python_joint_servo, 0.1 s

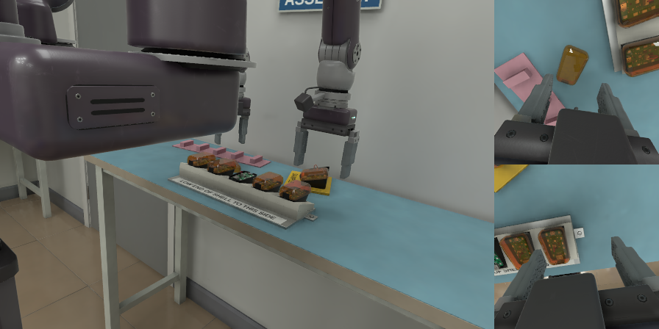R joints 0 41 15 107 0 17 -1, 427 -192 115, -1 0 -100, 0 -100 0, 94. L joints -6 51 22 74 0 33 -113, 523 140 92, 0 0 -100, -87 49 0, 64. Torso joints 787. Base. Camera -181 -448 302, 77 57 -30, 61 -79 8
right.servo_j([0.008, 0.719, 0.258, 1.874, 0.005, 0.295, -0.017])
right.gripper.move(0.094)
left.servo_j([-0.106, 0.887, 0.383, 1.291, -0.001, 0.577, -1.975])
left.gripper.move(0.064)
torso.move(0.787)
base.move(0.000, 0.000, 0.000)

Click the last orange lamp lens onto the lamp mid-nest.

left.servo_j([-0.102, 0.914, 0.368, 1.257, 0.001, 0.595, -2.143])
